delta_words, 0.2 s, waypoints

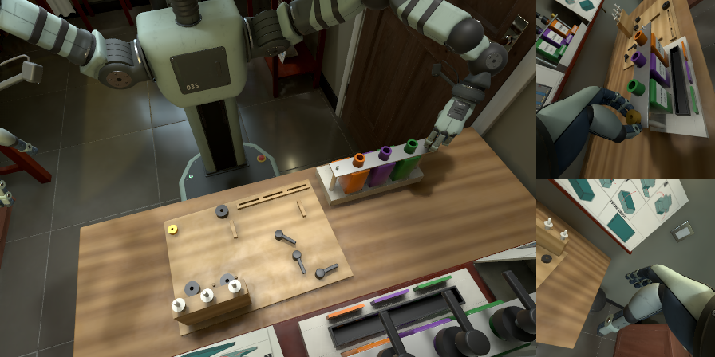R -418 398 269, 1 100 0, -1 0 -100, 81, tips 13 -10 103, 18 89 104, 3 90 105, -11 90 102. L 391 604 486, 0 100 1, 53 -1 85, 22, tips 14 -21 104, 20 -56 104, 6 -56 105, -8 -34 52. Base. Camera 1536, -3 84 54, 100 3 0

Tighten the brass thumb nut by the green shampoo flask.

R left 1 up 1 away 2 L left 2 up 1 away 2 ccw 29 open 7t500505500i500495501m500495500r500500501 B500500500
